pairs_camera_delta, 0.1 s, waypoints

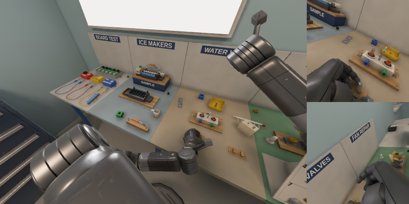R 381 -146 432, 19 -14 97, 98 13 -17, 26, tips 15 18 125, 15 76 126, 7 44 74, -9 40 66, -21 39 60. L 266 193 578, 79 23 57, 31 65 -69, 20, tips 15 -22 124, 15 -71 126, 6 -44 74, -10 -40 66, -21 -39 60. Base. Head 42 42. Camera 572, -3 -72 -69

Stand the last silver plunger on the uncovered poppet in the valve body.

R: position x=+0 y=+0 z=+0 rotation rx=+0.1 ry=-0.1 rz=-0.1 grip=+1 thumb thumb_x=+0 thumb_y=+0 thumb_z=+0 index index_x=+0 index_y=+0 index_z=+0 middle middle_x=+0 middle_y=+0 middle_z=-1 ring ring_x=+0 ring_y=+0 ring_z=-1 little little_x=+0 little_y=+0 little_z=+0 | L: position x=+0 y=+1 z=+0 grip=-13 thumb thumb_x=+1 thumb_y=-12 thumb_z=-1 index index_x=+1 index_y=+13 index_z=-2 middle middle_x=+0 middle_y=+0 middle_z=-2 ring ring_x=+0 ring_y=+0 ring_z=-2 little little_x=+0 little_y=+0 little_z=-2 | base forward=+0 left=+0 turn_left=+0.0 | head pan=-0.1 tilt=+0.0
